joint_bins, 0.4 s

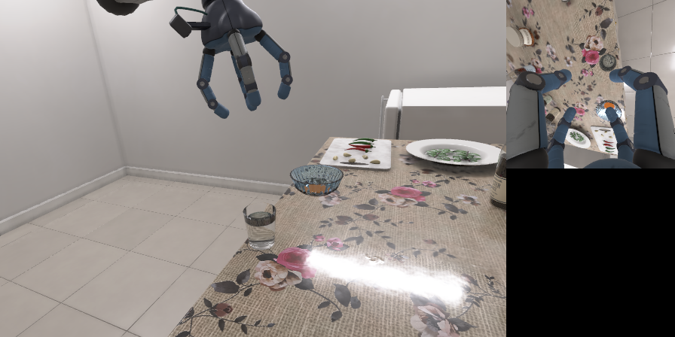R joints 16 42 62 -3 -86 -133, 575 -157 266, 30 -8 -95, -47 86 -22, 82, tips 0 -49 147, 49 0 147, 0 49 147, -49 0 147. Torso joints 537. Camera 789 -599 334, -42 84 -35, 90 42 -7

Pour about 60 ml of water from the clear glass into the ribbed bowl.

127 127 125 133 132 124 139 128 128 128 128 128 128 128 128 128 128 128 128 97
